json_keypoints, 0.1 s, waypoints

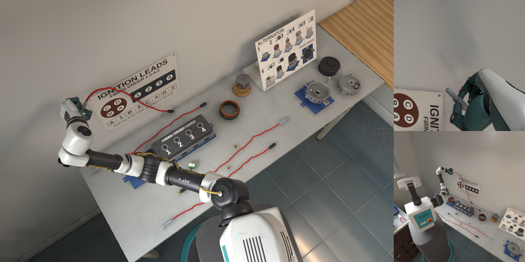R 433 -628 478, -40 -68 -62, 78 -60 16, 0, tips 19 34 106, 19 53 109, 7 45 63, -10 43 56, -22 42 51. Base. Camera 158 -18 1374, -10 -42 -90, -97 25 -1
{"arm": {"points": [480.7, -546.6, 551.9, 425.2, -621.8, 476.1, 441.1, -634.1, 479.3], "thumb": [19.2, 33.8, 106.1], "index": [18.8, 53.2, 109.0], "middle": [6.7, 45.2, 62.7], "ring": [-9.9, 43.3, 55.7], "little": [-21.8, 41.7, 50.6]}, "base": [0.0, 0.0, 0.000]}

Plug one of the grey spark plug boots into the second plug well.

{"arm": {"points": [439.2, -548.7, 631.5, 381.3, -631.7, 566.3, 397.6, -642.9, 569.2], "thumb": [19.9, 48.7, 96.7], "index": [23.8, 32.0, 92.7], "middle": [6.7, 45.2, 62.6], "ring": [-10.1, 43.5, 55.6], "little": [-21.4, 41.7, 50.6]}}
